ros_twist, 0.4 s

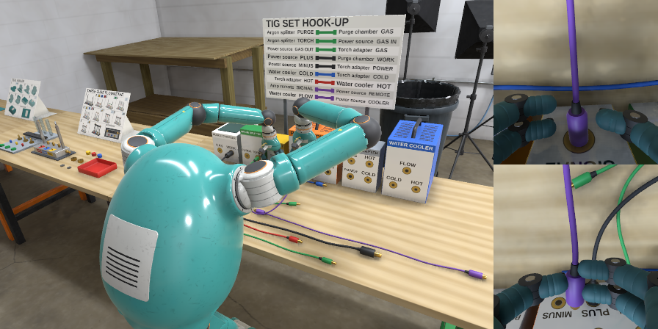R 520 -171 148, 13 1 -99, 1 100 1, 9, tips 0 -15 130, 12 10 131, -12 13 131. L 630 31 48, 13 -2 -99, 12 99 0, 33, tips 0 26 130, 12 -24 130, -12 -24 130. Base. Camera -609 -658 762, 74 50 -44, 53 -85 -7

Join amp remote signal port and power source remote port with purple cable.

right_twist: {linear: {x: 0.000, y: 0.000, z: 0.000}, angular: {x: 0.00, y: 0.00, z: 0.00}}
right_gripper: {position: 0.000}
right_thumb: {thumb_x: 0.000, thumb_y: 0.000, thumb_z: 0.000}
right_index: {index_x: 0.000, index_y: 0.000, index_z: 0.000}
right_middle: {middle_x: 0.000, middle_y: 0.000, middle_z: 0.000}
left_twist: {linear: {x: -0.010, y: 0.001, z: 0.033}, angular: {x: 0.00, y: 0.00, z: 0.00}}
left_gripper: {position: 0.032}
left_thumb: {thumb_x: 0.000, thumb_y: -0.003, thumb_z: -0.001}
left_index: {index_x: 0.000, index_y: 0.000, index_z: 0.000}
left_middle: {middle_x: 0.000, middle_y: 0.000, middle_z: 0.000}
cmd_vel: {linear: {x: 0.000, y: 0.000}, angular: {z: 0.000}}
